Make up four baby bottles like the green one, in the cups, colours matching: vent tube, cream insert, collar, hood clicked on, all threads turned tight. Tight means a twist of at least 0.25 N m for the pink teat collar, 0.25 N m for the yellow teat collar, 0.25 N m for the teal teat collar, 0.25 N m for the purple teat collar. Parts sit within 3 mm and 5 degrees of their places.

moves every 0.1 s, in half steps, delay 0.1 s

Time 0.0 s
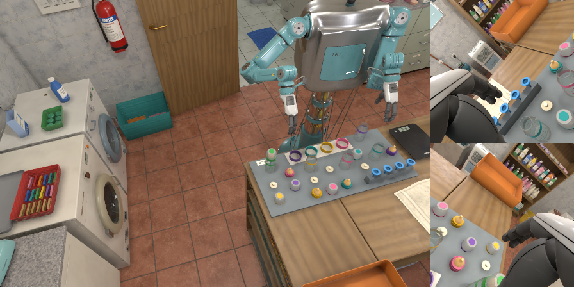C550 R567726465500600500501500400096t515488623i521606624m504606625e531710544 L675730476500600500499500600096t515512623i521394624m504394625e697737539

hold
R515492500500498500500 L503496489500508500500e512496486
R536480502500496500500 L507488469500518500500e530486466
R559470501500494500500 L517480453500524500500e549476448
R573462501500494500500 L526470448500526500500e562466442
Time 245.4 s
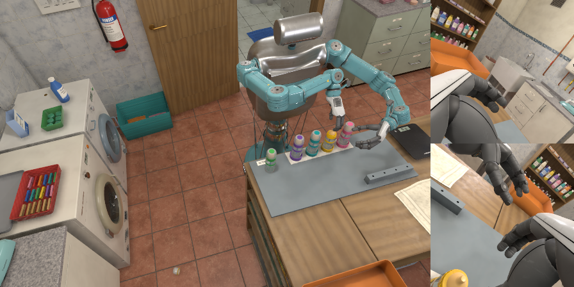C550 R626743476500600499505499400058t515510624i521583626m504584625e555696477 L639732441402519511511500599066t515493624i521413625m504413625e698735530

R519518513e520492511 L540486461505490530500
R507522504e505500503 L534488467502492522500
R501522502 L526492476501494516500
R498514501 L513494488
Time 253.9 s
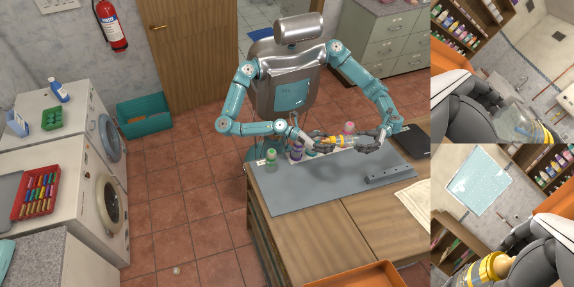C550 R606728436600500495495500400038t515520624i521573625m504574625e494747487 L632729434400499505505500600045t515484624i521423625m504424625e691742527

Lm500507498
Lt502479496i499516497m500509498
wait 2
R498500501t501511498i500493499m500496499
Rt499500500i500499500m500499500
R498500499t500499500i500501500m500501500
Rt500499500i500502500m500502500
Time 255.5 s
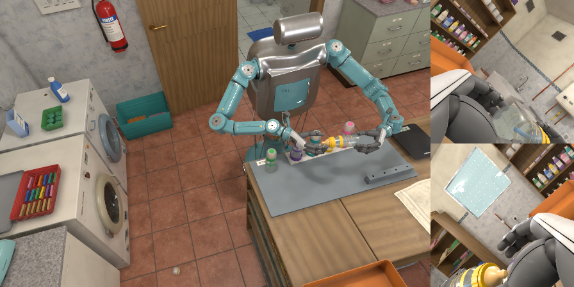C550 R594728436600500494494500400060t515509624i521584626m504584625e484746493 L633729434400501505505500600044t515483624i521424626m503425625e692741527

R455500503 L511488509498500480500e529462506
R467502501 L514484512498500471500e529456508
R484500503 L517480514499500467500
L517480516498500465500
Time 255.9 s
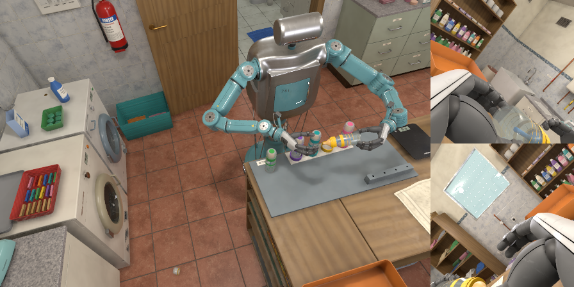C550 R587728437600500495495500400060t515509624i521584626m504584625e478743496 L635727437402520505505500600044t515483624i521424626m503425625e698732528

R500500500 L518480518497500463500
L518480518497500463500
L517480516497500463500
L515480516499502463500
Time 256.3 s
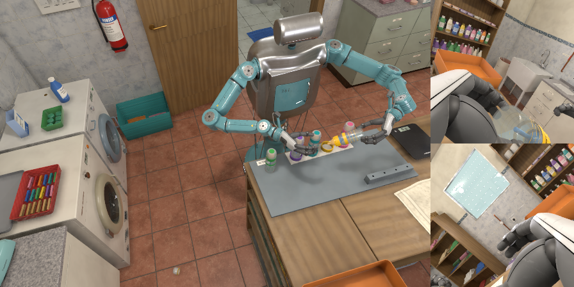C550 R587728437600500495495500400060t515509624i521584626m504584625e478743496 L640723441413549505505500600044t515483624i521424626m503425625e703721530

L515480516499502463500
L515480516497500463500
L515480516497500461500
L515482516497500461500e503452503
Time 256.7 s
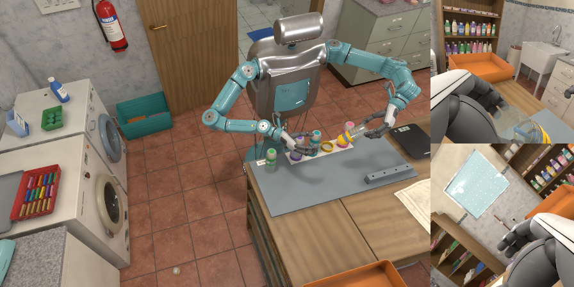C550 R587728437600500495495500400060t515509624i521584626m504584625e478743496 L644720445430571504506500600044t515483624i521424626m503425625e704711531

L515482516497500463500e501452502
L515482516497500463500e501460504
L513482517497500463500e499462502
L513482515497500463500
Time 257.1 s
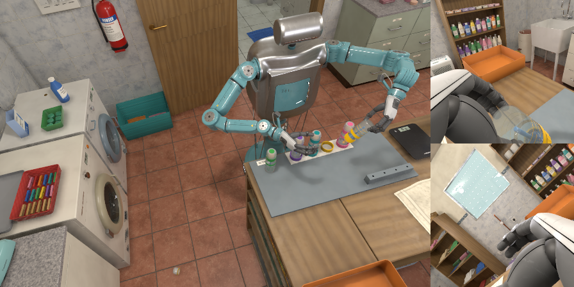C550 R587728437600500495495500400060t515509624i521584626m504584625e478744496 L648717448452588502505500600044t515483624i521424626m503425625e704702532

L513480517497502463500
L513484517499502463500
L513484515497500463500
L513484515497500463500
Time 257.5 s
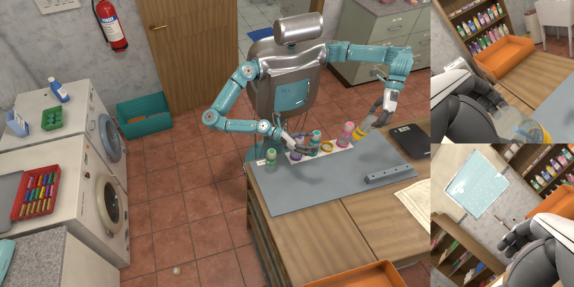C550 R587728437600500495495500400060t515509624i521584626m504584625e478743496 L651714451475597501506500600044t515483624i521424626m503425625e703694531

L511486516499500467500
L510488514498500471500
L507490510499500477500
L506492507499500484500
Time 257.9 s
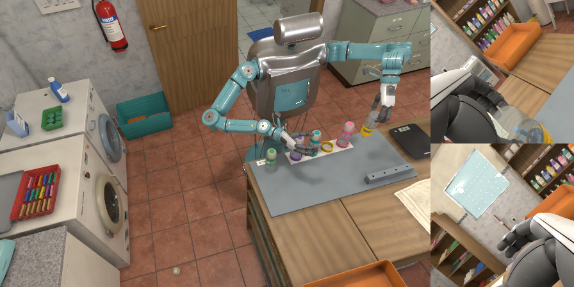C550 R587728437600500495495500400060t515509624i521584626m504584625e478743496 L654712454496600500505500600044t515483624i521424626m503425625e701689531

L503496503499500490500
hold
Lt502478496m501507499
hold
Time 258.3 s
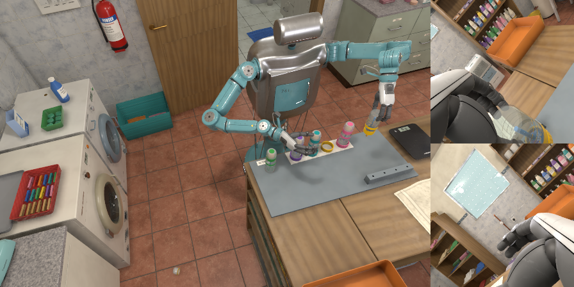C550 R587728437600500495495500400060t515509624i521584626m504584625e478743496 L655711454501600500505500600044t515483624i521424626m504425625e701689531

hold
B501499496
B502498488
B502496479
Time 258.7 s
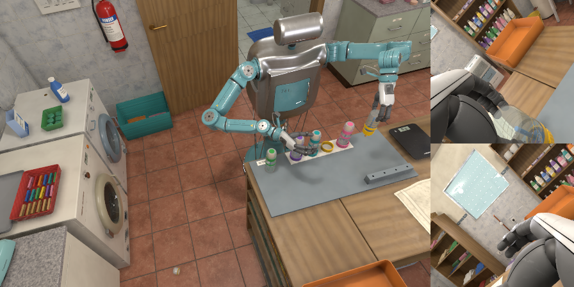C550 R583728436600500492492500400060t515509624i521584626m504584625e476743498 L652711452500600500508500600044t515483624i521424626m504425626e700689528

B503494470
B505492462
B506491455
B506490448
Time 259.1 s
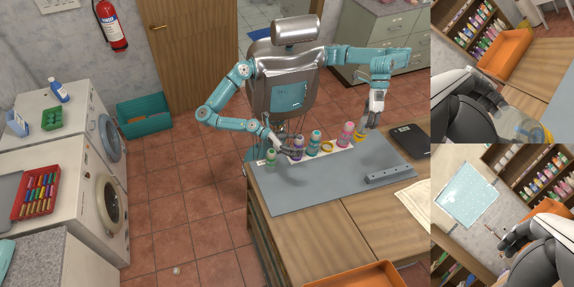C550 R566728434598500482482500402060t515509624i521584626m504584625e465743507 L636711442500600500518500598044t515483624i521424626m504425626e691689512

B506488442
B507487437
B508486432
B508485427
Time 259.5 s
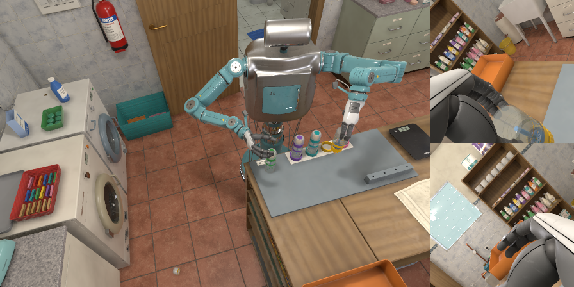C550 R534728435593500463463500407060t515509624i521584626m504584625e449743527 L604711430500600500537500593044t515483624i521424626m504425626e672689488

B508485424
B509484422
B509484421
B509484421
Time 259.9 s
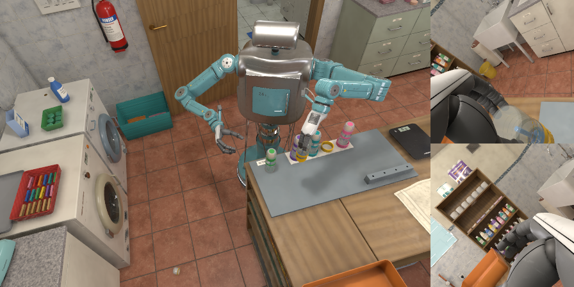C550 R491729447579500439439500421060t515509624i521584626m504584625e436743554 L557711423500600500561500579044t515483624i521424626m504425626e642689463

B509484421
B509484422
B508485425
B508486429
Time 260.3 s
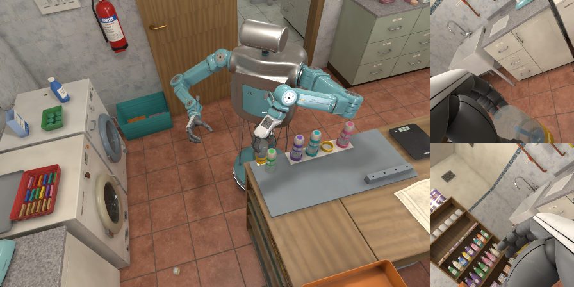C550 R460729464565500424424500435060t515509624i521584626m504584625e429743584 L520711426500600500576500565044t515483624i521424626m504425626e607689446

B507486433
B507487438
B507489444
B506490450
